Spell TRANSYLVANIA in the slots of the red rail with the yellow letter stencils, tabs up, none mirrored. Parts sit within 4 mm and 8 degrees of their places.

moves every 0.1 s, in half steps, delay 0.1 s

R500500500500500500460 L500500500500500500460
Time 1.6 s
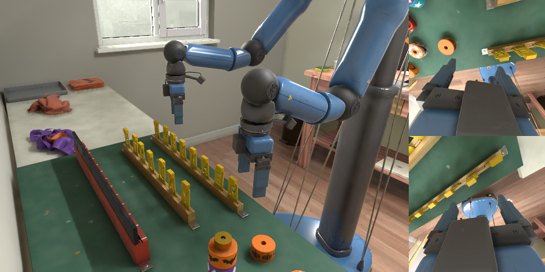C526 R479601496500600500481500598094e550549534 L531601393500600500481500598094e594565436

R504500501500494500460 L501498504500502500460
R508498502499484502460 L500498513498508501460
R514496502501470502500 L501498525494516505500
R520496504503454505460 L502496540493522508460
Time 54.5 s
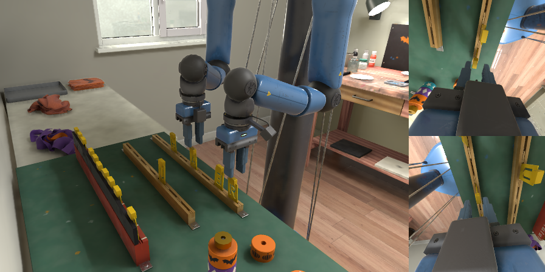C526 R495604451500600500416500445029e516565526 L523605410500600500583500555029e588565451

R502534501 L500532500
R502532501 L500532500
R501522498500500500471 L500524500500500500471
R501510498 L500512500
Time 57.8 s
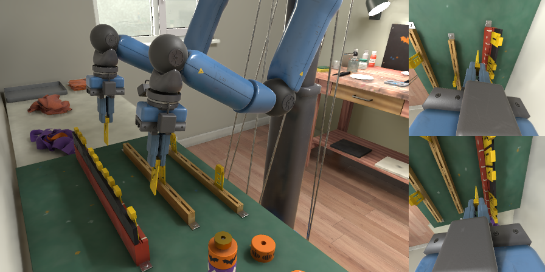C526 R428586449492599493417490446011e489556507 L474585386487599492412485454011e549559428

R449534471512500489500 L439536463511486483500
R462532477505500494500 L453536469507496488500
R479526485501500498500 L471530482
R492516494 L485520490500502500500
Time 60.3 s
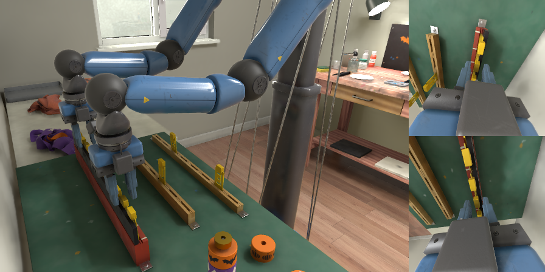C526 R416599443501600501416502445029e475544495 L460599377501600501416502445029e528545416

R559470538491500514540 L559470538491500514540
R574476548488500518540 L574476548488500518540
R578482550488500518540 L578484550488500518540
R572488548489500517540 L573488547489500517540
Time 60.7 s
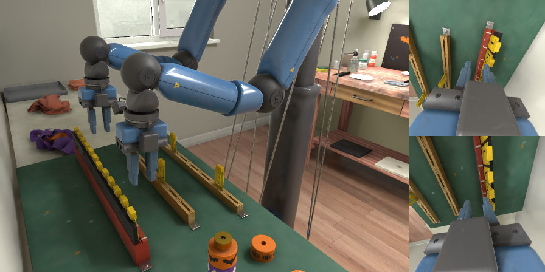C526 R428592450492599494417490445035e489556506 L471592385491599494417490445029e543557425

R552494535494500511540 L553494533494500511540
R532498521499500504530 L530498520497500503539
R514502509 L511502509
R502504501500500500500 L503504503500500500500
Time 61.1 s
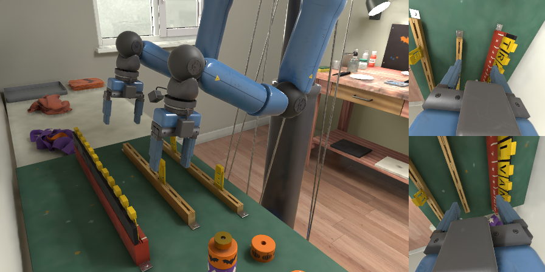C526 R440590458482598489418479446093e502563518 L484590393482598488418479446069e558563434

hold
hold
L502498501
R502498501
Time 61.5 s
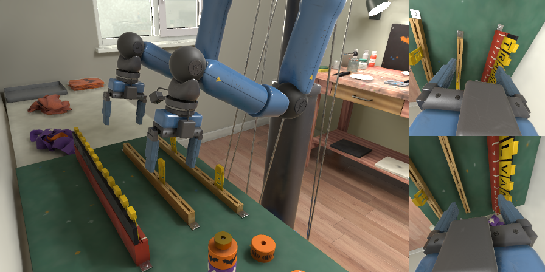C526 R440590458482598489418479446094e503563518 L484590393482598488418479446094e559563435

hold
hold
hold
hold
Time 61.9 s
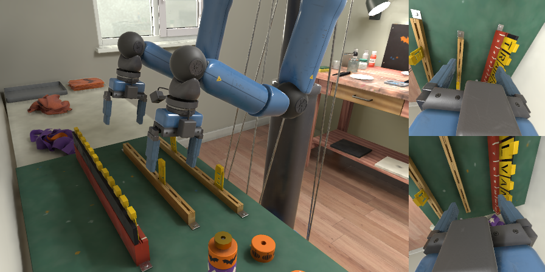C526 R441590458482598489418479446094e503563518 L484590393482598488418479446094e559563435

hold
hold
hold
hold
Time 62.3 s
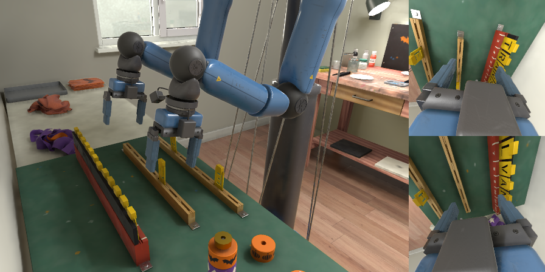C526 R441590458482598489418479446094e503563518 L484590393482598488418479446094e559563435

hold
hold
hold
hold
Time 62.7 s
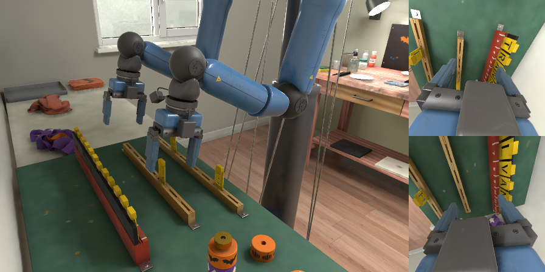C526 R441590458482598489418479446094e503563518 L484590393482598488418479446094e559563435

hold
hold
hold
hold
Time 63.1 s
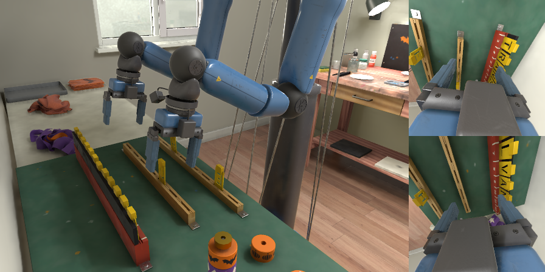C526 R441590458482598489418479446094e503563518 L484590393482598488418479446094e559563435

done
